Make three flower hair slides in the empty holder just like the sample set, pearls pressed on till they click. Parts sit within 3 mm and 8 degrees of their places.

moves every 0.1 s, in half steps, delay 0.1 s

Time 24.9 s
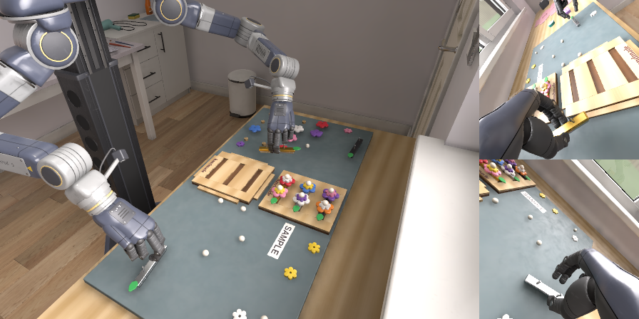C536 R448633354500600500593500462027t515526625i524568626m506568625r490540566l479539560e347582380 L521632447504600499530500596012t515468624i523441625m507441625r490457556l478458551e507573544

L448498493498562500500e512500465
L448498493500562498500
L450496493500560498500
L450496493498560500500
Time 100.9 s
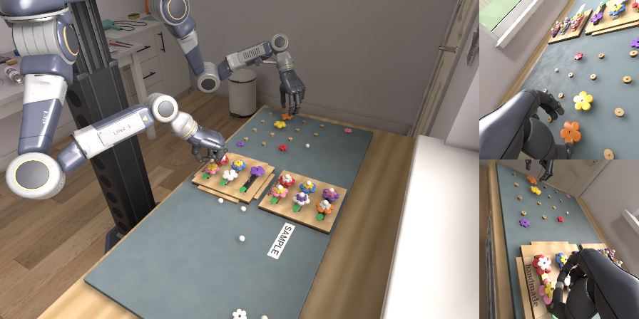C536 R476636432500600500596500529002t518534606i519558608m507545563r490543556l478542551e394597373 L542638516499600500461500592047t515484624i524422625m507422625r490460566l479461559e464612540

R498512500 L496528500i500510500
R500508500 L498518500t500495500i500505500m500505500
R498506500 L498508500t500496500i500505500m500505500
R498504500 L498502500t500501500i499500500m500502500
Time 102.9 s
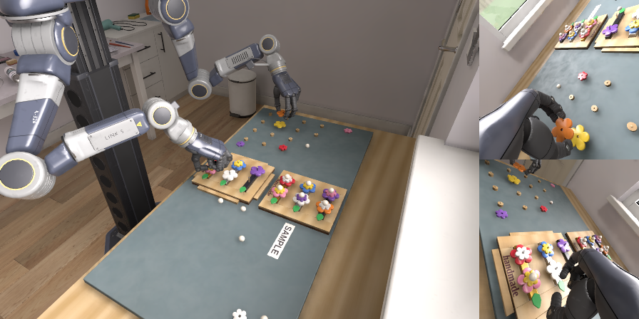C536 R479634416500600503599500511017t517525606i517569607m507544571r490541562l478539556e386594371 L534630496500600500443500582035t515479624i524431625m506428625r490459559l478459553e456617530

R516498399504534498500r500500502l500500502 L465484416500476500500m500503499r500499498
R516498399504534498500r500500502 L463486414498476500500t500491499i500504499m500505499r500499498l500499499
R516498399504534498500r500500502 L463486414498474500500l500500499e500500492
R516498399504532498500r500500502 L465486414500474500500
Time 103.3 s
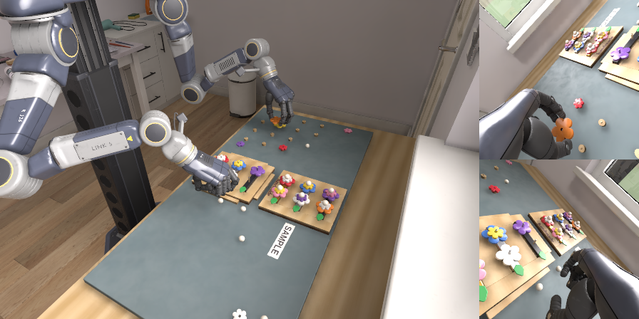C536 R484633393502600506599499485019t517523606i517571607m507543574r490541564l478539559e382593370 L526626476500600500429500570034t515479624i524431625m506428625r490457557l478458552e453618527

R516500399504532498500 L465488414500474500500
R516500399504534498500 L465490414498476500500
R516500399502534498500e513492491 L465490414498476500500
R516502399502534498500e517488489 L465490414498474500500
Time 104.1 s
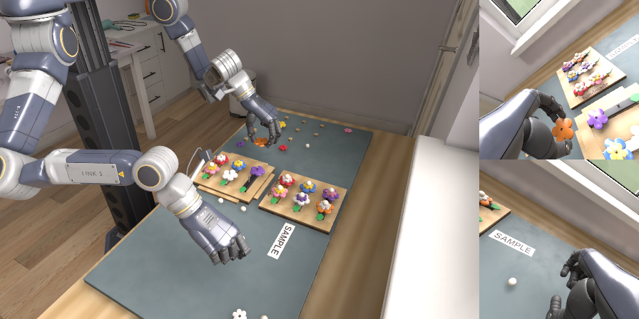C536 R492634348509599511579499438019t517523606i517571607m507543574r490541566l478539559e389590367 L511623438501600500408500538034t515479624i524431625m506429625r490457556l478459551e475611512

R516506405502532496500 L465496420500476500500
R513508417500530496500e535484488 L470500430500480500500
R510510434500524496500 L477506447498484500500
R504516464500514498500 L486514473
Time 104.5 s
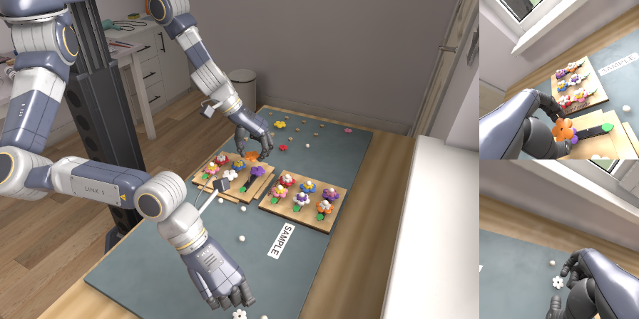C536 R495636328514599510563499422019t517523606i517571607m507543574r490541566l478539559e396587364 L505623421500600500402500522034t515479624i524431625m506429625r490457556l478459551e480605497

R501520490 L494518494t501493499m500504499
R500512502 L498512502t501494499i499502500m500503499
R500502502498500500500 Lr500500501l501500501
L500500502500498500500
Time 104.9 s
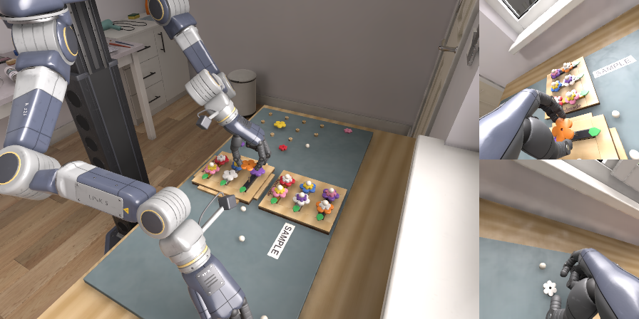C536 R496640325515598510560499420019t517523606i517571607m507543574r490541566l478539559e397587365 L504626418500600500402500520034t515479624i524430625m506428625r490457556l478459551e479605496

Lt500494499i500503499r500501502
hold
hold
hold
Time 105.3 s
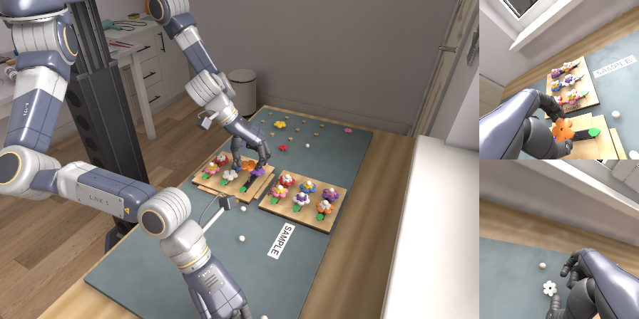C536 R496640324515598510560499420019t517523606i517571607m507543574r490541566l478539559e397587365 L504626418500600500402500519034t515479624i524431625m506428625r490458558l479459552e479605496

hold
R500498504 L500498504
R500496506 L502498506
hold
hold
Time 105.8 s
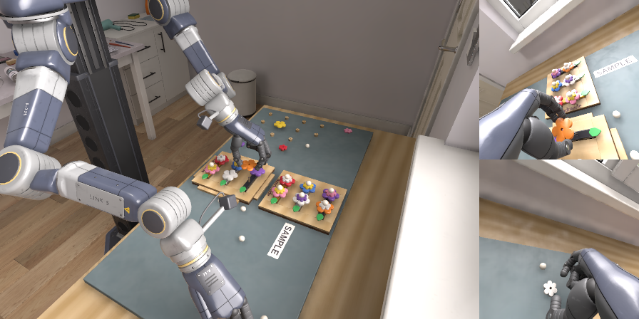C536 R496639325515598510560499420019t517523606i517571607m507543574r490541566l478539559e397588365 L504626419500600500402500519034t515479624i524431625m506428625r490458558l479459552e479605496

R500500502 L498502502500502500500
R504508500 L498518498502504500500
R508518502 L498532498502506502500e500502508
R508528502500498500500 L498536500500506502500e497504512
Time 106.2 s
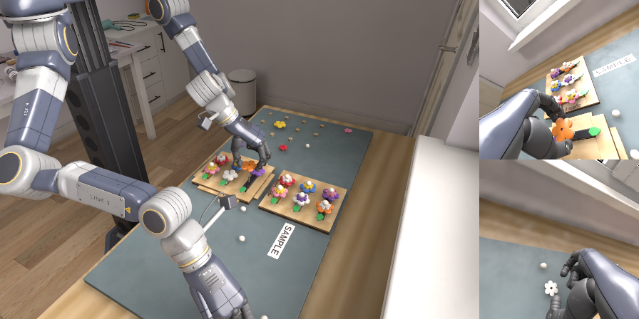C536 R497641325515598510560499420019t517523606i517571607m507543574r490541566l478539559e398588365 L504629418500600501402500521034t515479624i524431625m506428625r490458558l479459552e479606497

R504532502t501504500i500496500 L500534502
R500528502t501509500i501492500 L498524502
R500520502t500503499i500498499r500500499 L498510502
R500510502t500501500i500498500r500499500 L498506502
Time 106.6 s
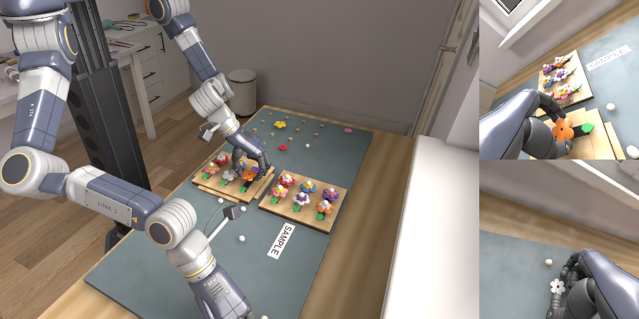C536 R498648325514598510560499420011t517528606i518566607m507543574r490541566l478539559e400589367 L504635418499600501403499523034t515479624i524431625m506428625r490458558l479459552e478607499

Rt500496500 L500506502
Rt500498500i501496500m500500499
Rt500501500i501495499m500500497r500500497l501500497
R498500504i501495499
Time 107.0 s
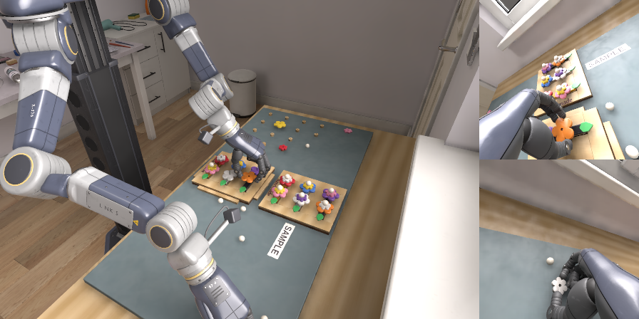C536 R498648325515598510560499420011t518528605i518565607m507543573r490540566l478539559e400590367 L504636418499600501403499523034t515479624i524431625m506428625r490458558l479459552e477607499

Rt500503500m500500497r500500497
Rt500503499i501494498m500500497r500500497l501501497 L500500504
Rt500503499m500500497 L500508502
R498498504m500500497r500500497 L500516502
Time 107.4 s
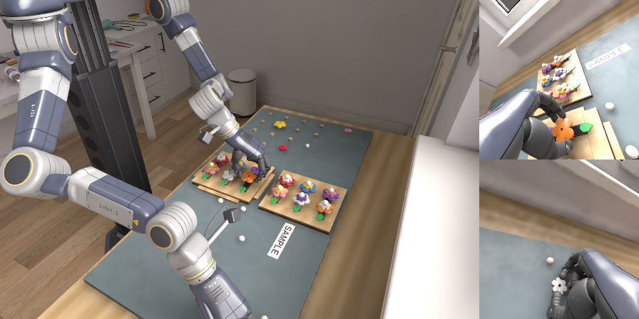C536 R498648325515598510560499420010t518529606i518564608m507543569r490540561l479539555e400590367 L504636418499600501403499523034t515479624i524431625m506428625r490458558l479459552e477607500

R500484504m500500497r500501497l500500498 L498516502
R500468508i500495498m500500497l500500498 L498510502t500495499i499502500m500502500l500500501
R502454528498492500500t499501499i500496499m500501498l500501499 L500504502t500498500i500501500m500501500l500500501
R503452554500484500500m500501500r499502500l500501500e482492493 L500500504500498500500t500501500i500499500m500499500l500500499
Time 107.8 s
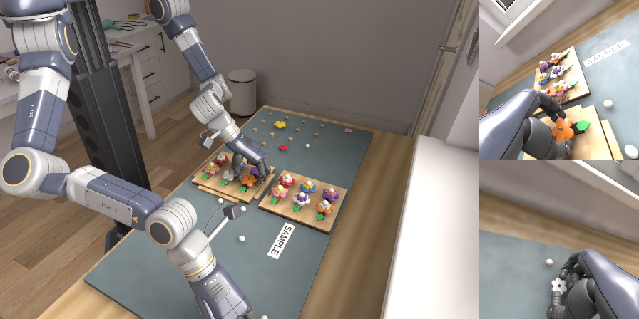C536 R498644326514598510561499421010t518529606i518564608m507543565r490541558l479540553e398589366 L504639418499600501403499523035t515479624i524430625m507428626r490458558l478459553e476608500

R503456578500478500500m500501502r500501501l500501501e480496495 Lt500502500i500498500m500498500l500500499
R506464593500474500500t500501499m500500502e484502499 L500494502500500500500t500503500i500496500m500497500
R508472599500472500500i501496498r500500501l500500501e490504503 L500480502t500504500i500496500m500496500
R508474601500472500500t500502499e494504504 L498466506500504500500i500496500r500500501l500500501
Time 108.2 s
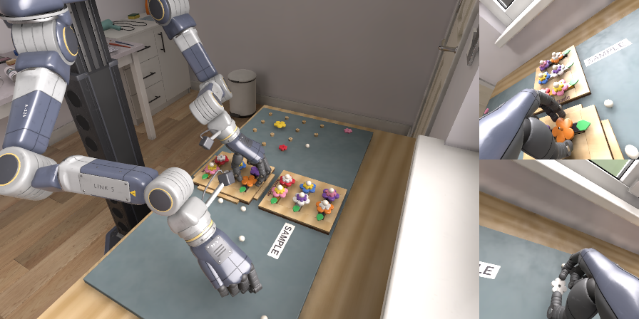C536 R499635343513598511574498433011t518528606i518564608m507544567r490542559l479541553e394589366 L504639418499600501403499522040t515482625i524427625m507426626r490458558l478459552e477608500

R508478601502470500500i501495498m500500499r500500499l500500499e500504502 L496460528498518500500t500504500i500494500m500496500r500502503l500500503
R506482603502470500500e504502500 L495460554496532500500r500503504l501502505
R508482603500470500500t500503498m500500498r500501498 L491468576494546502500l500501503
R508484605500470500500t499501498i500496498 L491480590494554504500r500500502
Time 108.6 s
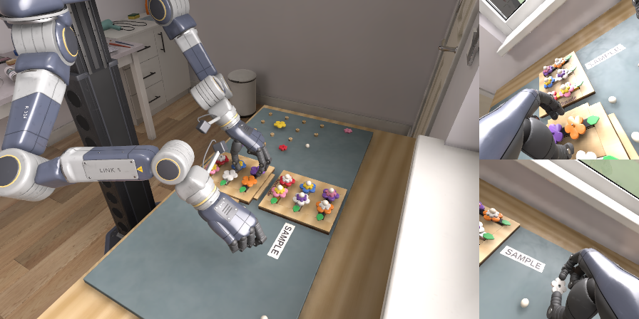C536 R500631365510598514587498451011t518528607i518564608m507544566r490542559l478541553e394590367 L503630425499600499408500539049t515486625i524421625m507421626r490461562l478460556e473612511

R508486605500470500500i500497499m499500500r499500500 L488488595494558506500i499500500r500500502l500500502
R508488603500472500500m500500502r500499501l501500501e524496499 L488494595494560506500
R508490601502472500500t500501499r500499502e528494498 L490498594494560506500r500500502
R506492599502470500500m500500502l501499502e532496500 L492500594496558506500l501500501
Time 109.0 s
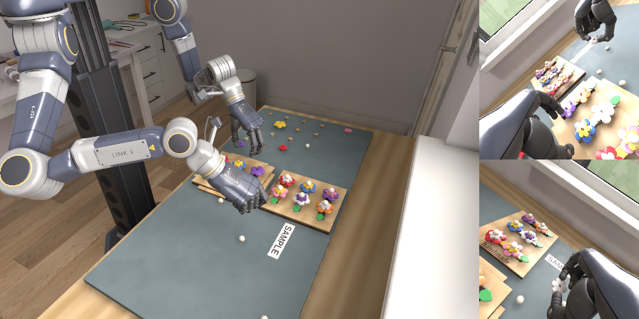C536 R502628388507599516596498471011t517528606i518564608m506544566r490541559l479541553e399590367 L500628445493600494433499574050t515486625i524421625m507421626r490461564l478460558e449618523

R506494601500470500500e538498504 L492502592496560506500r500499501
R508494599500472500500e542498507 L491504590496560506500r500499501
R507498589500476500500e540500508 L491506582498552506500l500501501
R506504572500480500500e532502508 L492508570500544506500
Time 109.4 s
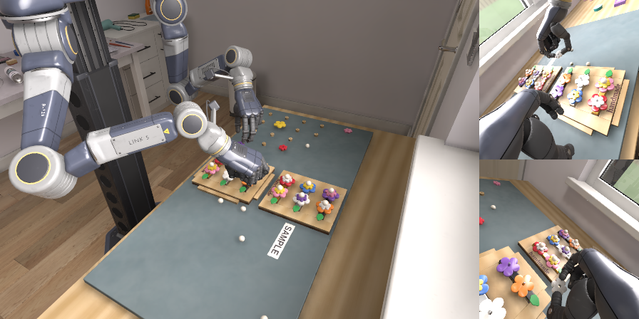C536 R503627409503599517600499492011t518528606i518564608m506544568r490541560l479540555e407590368 L498628464487599494470502596050t515486625i523421625m507421626r490460565l479460559e442619522

R501514544500488500500e517504509 L495508552502532506500
R499520518502494500500 L498504534504522504500
R498514504 L497502518502512502500
hold
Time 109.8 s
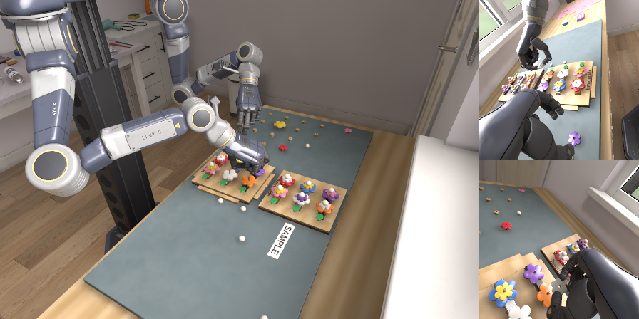C536 R504631418501598518600499501011t518528606i518564608m506544568r490541560l479540555e409591370 L497629474483599497492502600050t515486625i523421625m507421626r490460566l479461559e446618524

hold
hold
hold
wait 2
R500500498 L498500500
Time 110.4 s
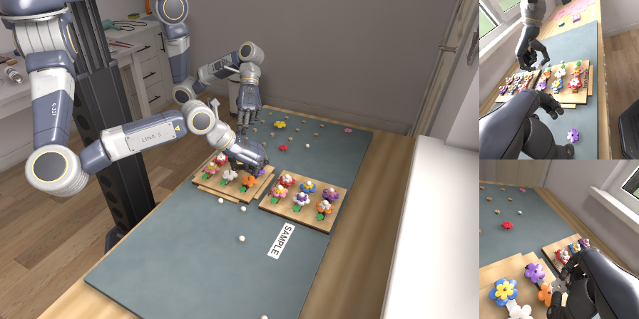C536 R504631417501598518600499501011t518528606i518564608m506544568r490541560l479540555e409591370 L497629474483598497492501600050t515486625i523421625m507421626r490460566l479461559e446618524

hold
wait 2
Li500498500m500500499
Lt500506501i499492502m499510495
Lt500515501i496482501m498526480
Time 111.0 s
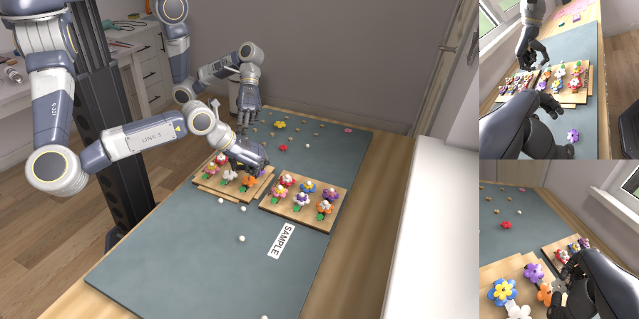C536 R504631417501598518600499501011t518528606i518564608m506544568r490541560l479540555e409591370 L497629474483598497492501600052t515487625i523418626m506423624r490460566l479461559e446618524

Lt500522499i494478499m499533462
Lt500520498i493483497m501523457
Li495491497m501510470
Lm501501488
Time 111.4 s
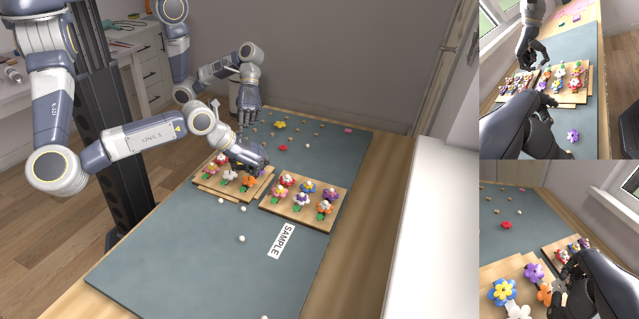C536 R504631417501598518600499501011t518528606i518564608m506544568r490541560l479540555e409591370 L497629474483598497492501600070t515511623i516395624m506456579r490460566l479461559e446618524

Lm500501496
Li500497499
hold
Lm500500499
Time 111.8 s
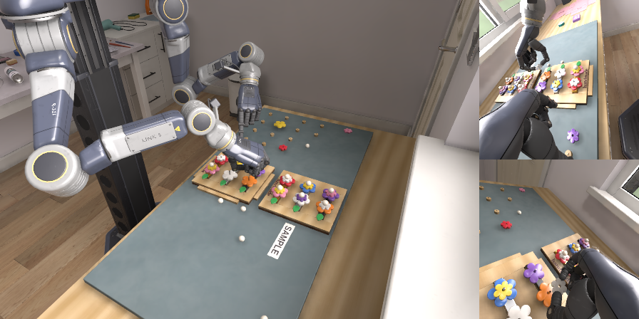C536 R504631417501598518600499501011t518528606i518564608m506544568r490541560l479540555e409591370 L497629474483598497492501600070t515512623i515396624m506457575r490460566l479461559e446618524

hold
L498500500t500496501i500502500
R496508504502502498500 L498508500t500485501i500510501
R496522506504502498500 L498520500t500484499i500512501
R496528506504502498500 L498532502t500486495i500510500
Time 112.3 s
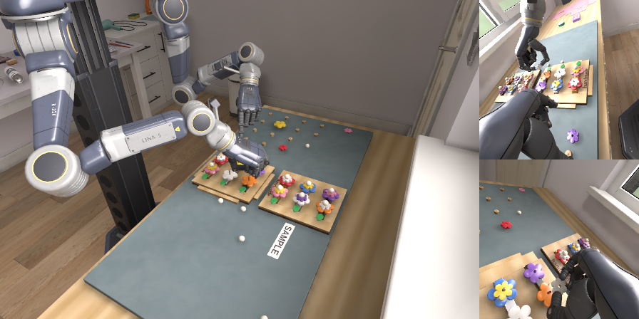C536 R504632418502598519600498500011t518528606i518564608m506544568r490541560l479540555e407593371 L497631474483598497492501600058t515503624i515403626m506456574r490460566l479461559e444618523

R498526504 L498540502t500489489i500510491
R498518502 L498536502t501489485i500511485
R498512500 L498528502t501488487i501511483
R498508500 L500516500t501489492i501510489
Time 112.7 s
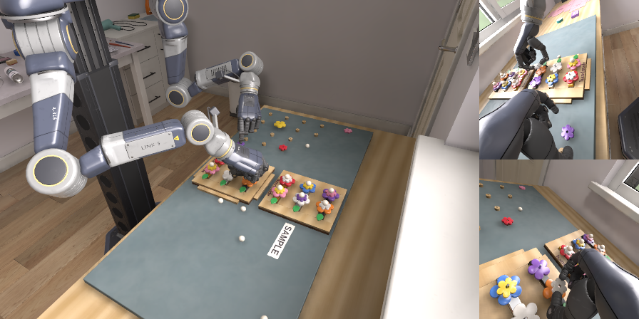C536 R504637418502598520600498499011t518528606i518564608m506544568r490541560l479540555e406595373 L497639474483598497492501600034t516487611i515419615m506456574r490460566l479461559e439618521

R498506502 Lt500497497i501509496
Lt500496499i500504499
R500500502 L498498502t500500499
Lt500501500i500501500
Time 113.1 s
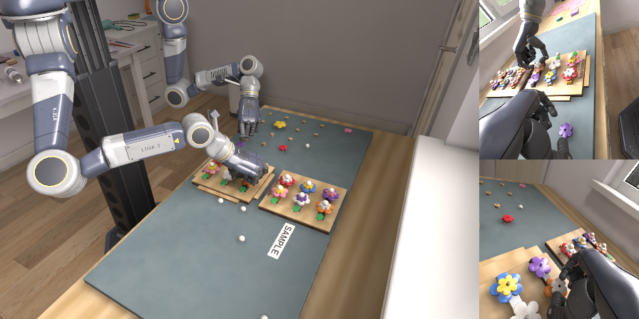C536 R504639418502598520600498499011t518528606i518564608m506544568r490541560l479540555e406595373 L497640474483598497492501600022t516479606i517428607m506456574r490460566l479461559e439618520

Li500501500
Lt500499500i501504499m500500498r500500499l500500499
Lt500499500i500501500m501500500r500500501l501500500
R498502500 L498508498i500501500m501500500r500500501
R498508500 L500518496500498500500t500497500i500503500m500500499r500500499l500500499
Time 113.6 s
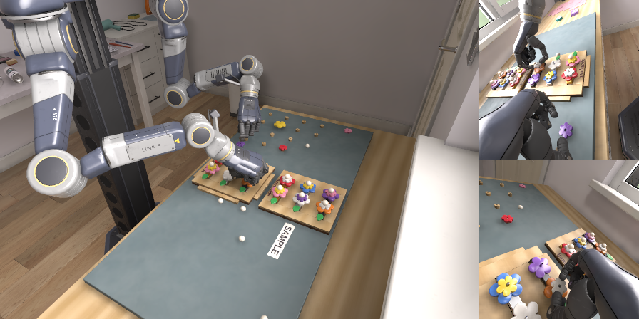C536 R504639418502598520600498499011t518528606i518564608m506544568r490541560l479540555e406595373 L497640474483598497492501600021t516479606i517430607m506457574r490460566l479461559e439618520

R498510500 L500528496t500498500i500499500m499500500r500499500l500500501
R498506502t499501500 L498534498i500502500
R498502502i500499499 L498530500t501491500i500504500m500500501r500500501l500500501
R498500502500498500500t500499500i500501500 L500522502t501490500
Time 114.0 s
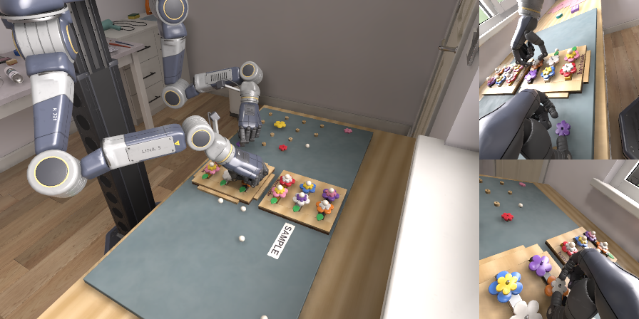C536 R504641418502598520600498499011t517528606i518564608m506544568r490541560l479540555e405596374 L497647473482598497491501600018t516477606i517431607m506457574r490459566l479461560e436618519

Rt500498500i500502500 L500512502i500504500
R500496500500500500500t500496501i499503500 Lt500499500i500504500
R500484500t500496500i500504500 Lt499503500i500502499r500500499l500500499
R500470498t500501500i500501500m500500502r500500502l500500502e509486487 Lt500501499i501504498m500500498r500500497l501500498
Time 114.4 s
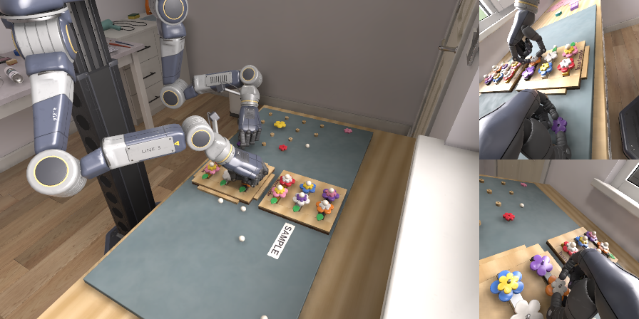C536 R504640418502598520600498500015t517525607i517566608m506544568r490541560l479540555e406595373 L497648473483599497491501600011t517471606i517434608m506457574r490460566l479461560e436618519

R500468474498502500500m500500504 Lm500500497l501500497
R501474444496504500500m500500505 Lt500497500i501504499m500500497r500500497
R501484420496506502500m500500504r500500502l500500502 L498494500m500500497r500500497l501500497
R502490406494506502500 L496482500m500500497r500500497
